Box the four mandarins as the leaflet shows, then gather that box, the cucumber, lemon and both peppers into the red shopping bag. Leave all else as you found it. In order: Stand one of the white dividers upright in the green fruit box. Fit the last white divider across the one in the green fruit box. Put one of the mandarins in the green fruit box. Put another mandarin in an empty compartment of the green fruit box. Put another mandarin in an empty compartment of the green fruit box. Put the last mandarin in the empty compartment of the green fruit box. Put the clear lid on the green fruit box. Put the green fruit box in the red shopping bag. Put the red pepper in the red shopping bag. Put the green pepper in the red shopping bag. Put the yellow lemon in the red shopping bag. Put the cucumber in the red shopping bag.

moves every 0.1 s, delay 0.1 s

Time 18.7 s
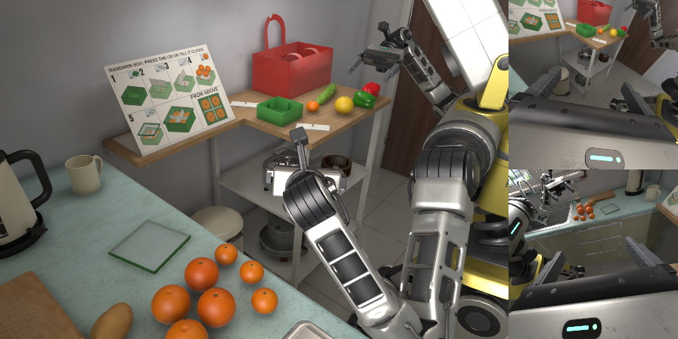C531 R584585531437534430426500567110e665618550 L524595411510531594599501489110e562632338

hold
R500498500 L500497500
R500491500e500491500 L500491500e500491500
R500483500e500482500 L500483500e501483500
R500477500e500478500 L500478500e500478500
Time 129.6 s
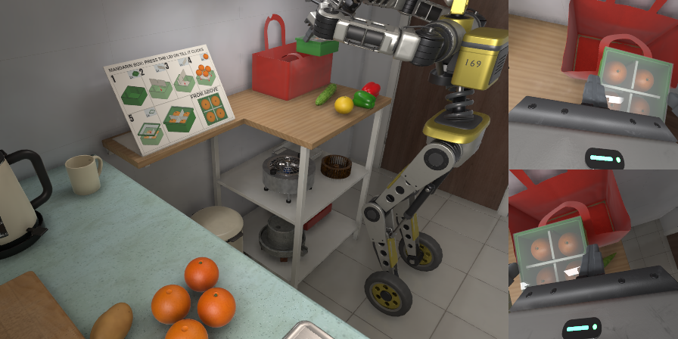C531 R577586687463582543574497568000e663555686 L549586659459583539571502571000e560554570

R458497528499495503500 L473498540502500499500
R461497524499495503500 L477498536503500500500
R466497520499495502500 L482498531503500500500
R474497512499496502500 L489497525
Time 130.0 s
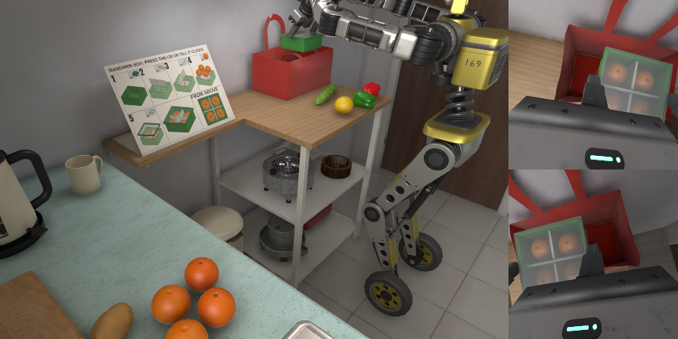C531 R562586702461582541571498571000e653555678 L535586674458582538568502573000e567554584

R481496505 L495497519502501499500
R488496499 L501497512
hold
hold
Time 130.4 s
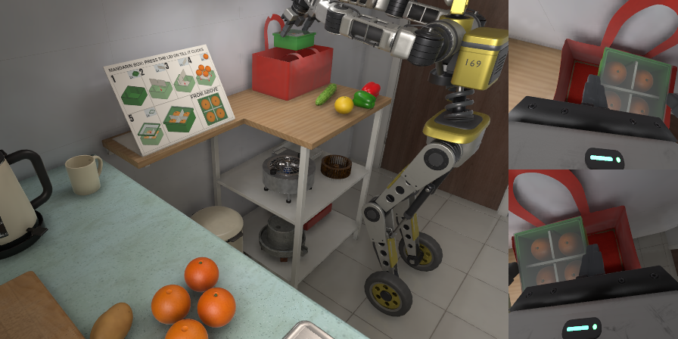C531 R557586707461583541570498571000e649555674 L530585678457583537567501574000e571554589

hold
R495507494499497502500 L508508507
R495518495 L509519509
R494527495 L508529509
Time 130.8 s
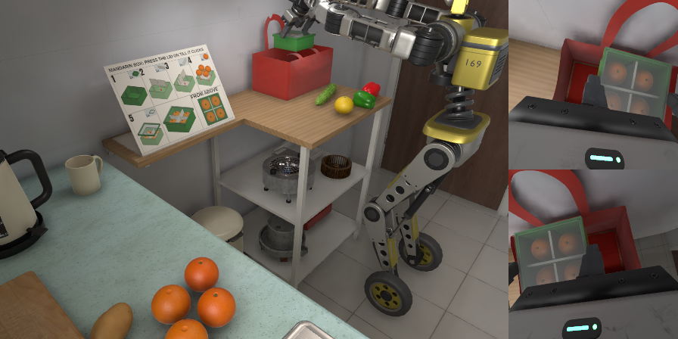C531 R557590707460582541569498572000e650557675 L531590679457582537567502574000e571556589

R493532494 L507533508
R493536493 L506536507
R493537494 L506537508
R493536494 L506538508
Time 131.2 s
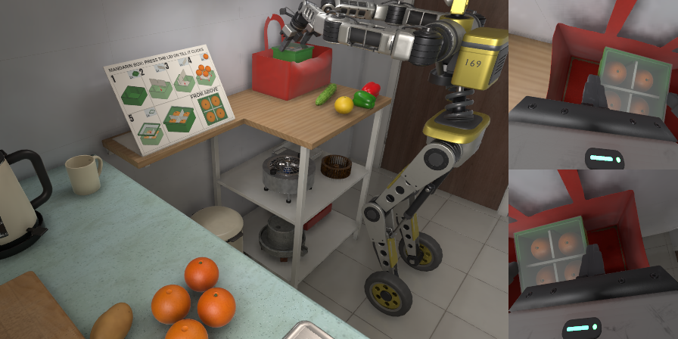C531 R557606708460582541569498572000e650565676 L530606680457582537567501574000e570564589

R492536494 L506537508
R492536494 L506537507
R493536494 L506536507
R493533493 L506533507
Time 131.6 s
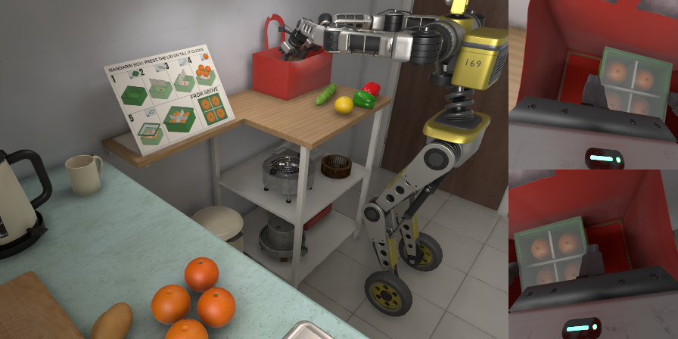C531 R556623709460582540569498572000e649574674 L529623681457582537567502574000e572573590

R494528493 L507528507
R494520493 L507522507
R494514492 L508516506
R495507492 L508507506
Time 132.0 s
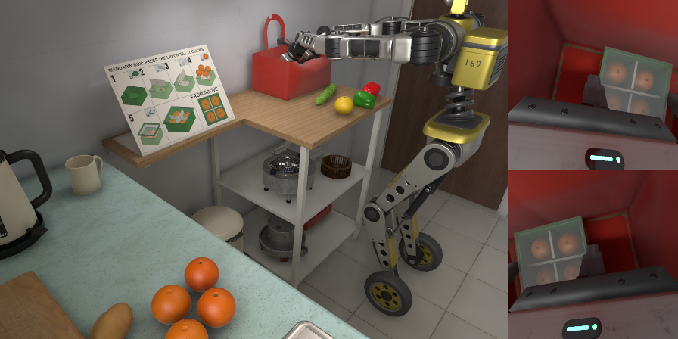C531 R555633710460582540569498572000e647579672 L529633681457582537567501574000e574578592

L508501506
hold
hold
R499498497 L503499500
R503496502 L499497495
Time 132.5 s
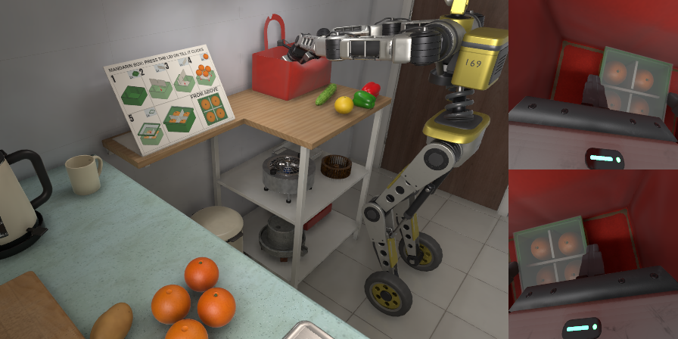C531 R555634709460582540569498572000e648579673 L529634681457582538567501574000e573578591

R505486505 L497485494
R506474505 L497471494
R504462501 L500458496500500500500
R503453499 L501450497
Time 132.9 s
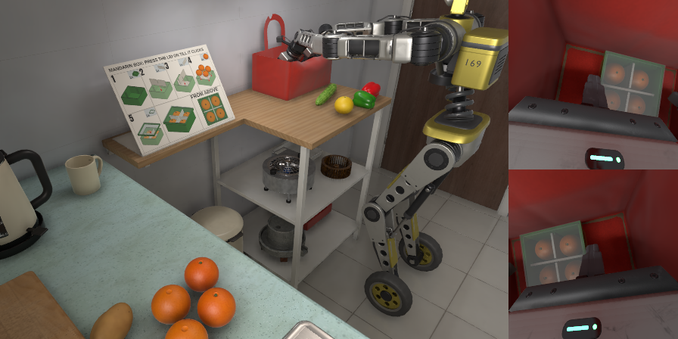C531 R557626711458582539568500573000e652574677 L528625679458582539568500573000e569573587

R503449498 L502447497
R503450498 L504448497500500500540
R502453498 L511450496500504500540
R502457498 L522457494500509500540
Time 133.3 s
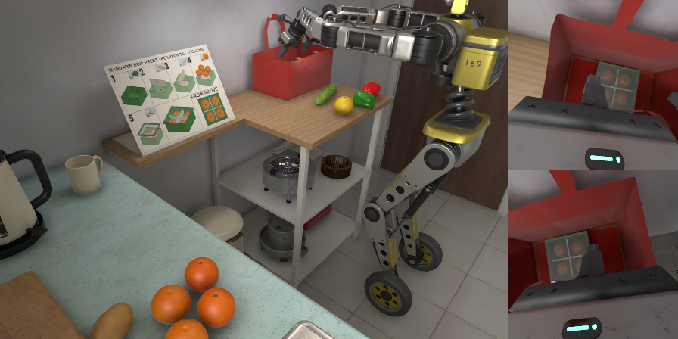C531 R559604710458582539568500573000e653564679 L530602677458582540569500572024e567562584

R501466498 L538476490501516500540e485486475
R501477499 L551495487501522500540e482498467
R500489500 L559507485501525500517e484507470
L562511485501526499500e488509475
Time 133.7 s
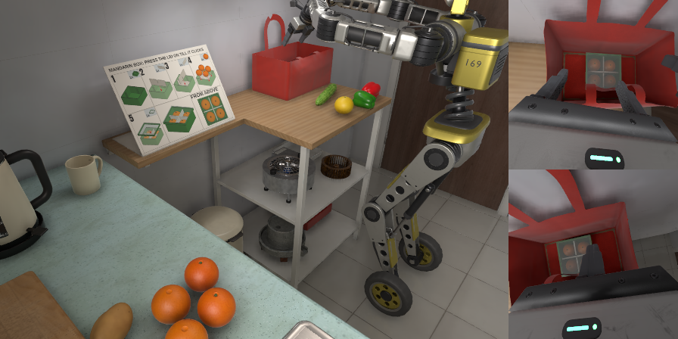C531 R559591709458582539568500573000e653558678 L548593672470581551586500552095e560560572

L562515485501527499500
R500500500 L562517485501527499500
L561521485501526499500
L561523485501526500500
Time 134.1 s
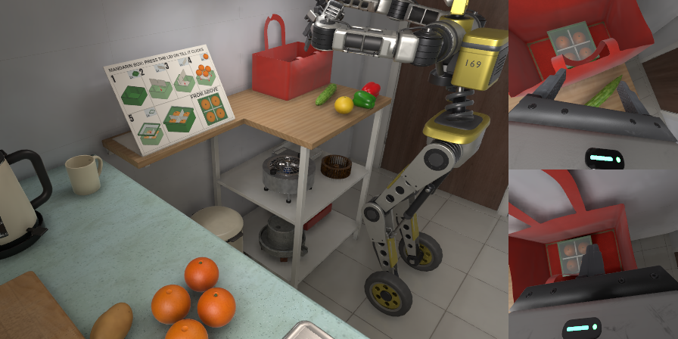C531 R559591709458582539568500573000e652558678 L575599665492580560599499514095e557565564

L560526484501526500500
L558527483501525499500
L557528483501524499500e502516502
L556529484501524500500e502515504
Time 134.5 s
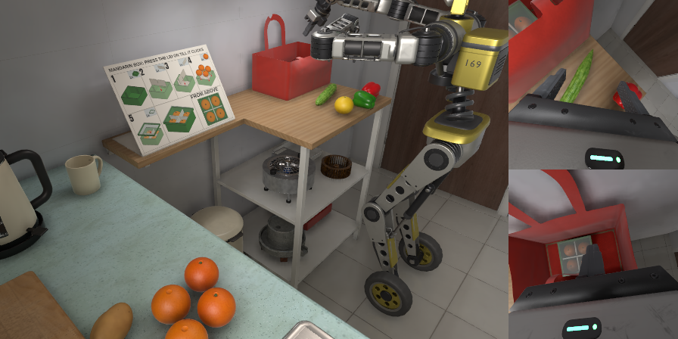C531 R559591709458582539568500573000e653558678 L600610658515579560597499476095e557572563

L552528485501522500500e504516508
L546526486501520499500e506517510
L535519489501515499500
L524513492500510500500
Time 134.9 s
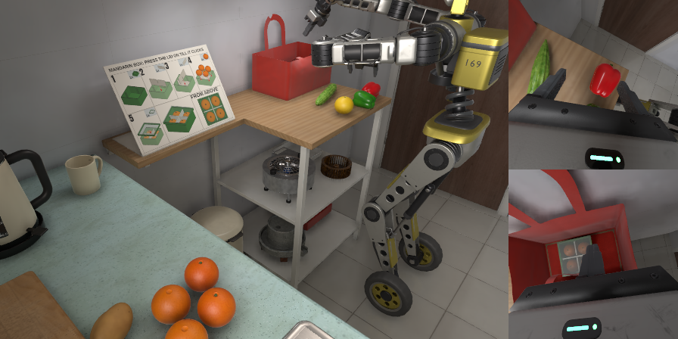C531 R559591709458582539568500573000e653558678 L622622652533578553585500447095e558579566

L512507496500506500500
L504502499
hold
hold
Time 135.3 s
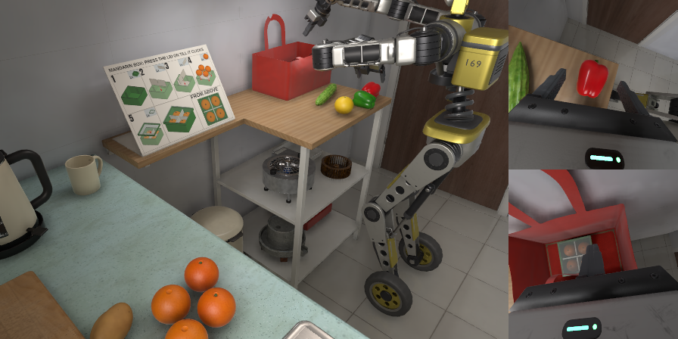C531 R559591709458582539568500573000e652558678 L627625650537578551581500441095e559580567

L501508502
L502517503
L504523504
L505526505
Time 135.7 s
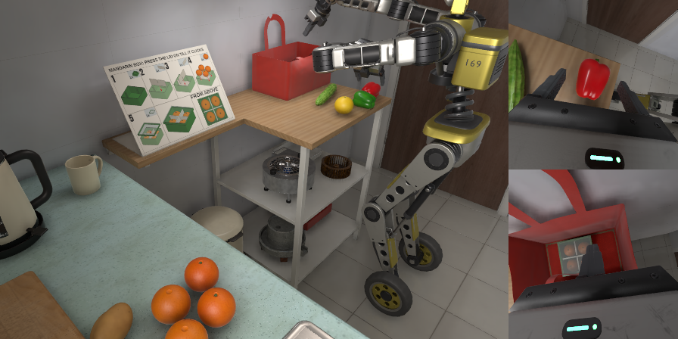C531 R559591709458582539568500573000e652558678 L628631651537578551581500441095e560584568

L506525506
L505522506
L504517506
L504513505
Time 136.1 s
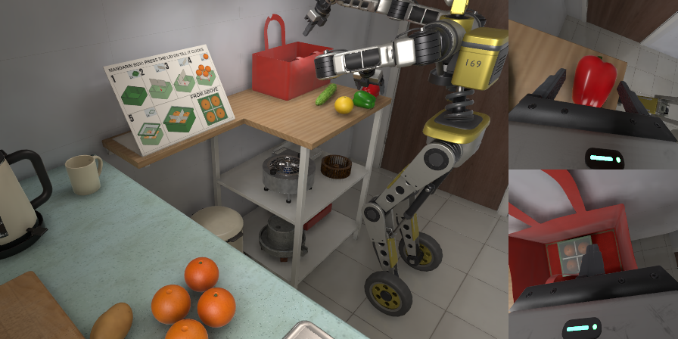C531 R559591709458582539568500573000e652558678 L630640654537578551581500441095e563590571

L502507502
L500502500
hold
L500500500500500500460
L500500500500500500460
